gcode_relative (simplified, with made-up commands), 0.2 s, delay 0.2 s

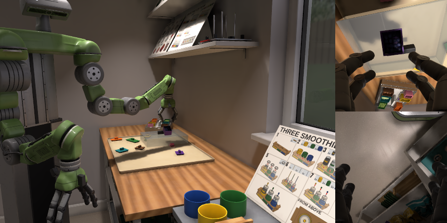R 399 -229 37, 0 0 -100, 0 100 0, 126, tips 18 -74 147, 18 74 147, -18 74 147, -18 -74 147. L 242 713 162, -16 22 -96, -83 -56 1, 54, tips 19 35 147, 18 -35 147, -18 -35 147, -18 35 147. Base. Camera 1015 -755 480, -46 87 -16, 89 46 -1

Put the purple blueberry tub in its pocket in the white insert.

T2 G91 G1 X8.9 Y-11.8 Z2.0 A2.8 B2.0 C3.0 S54.1
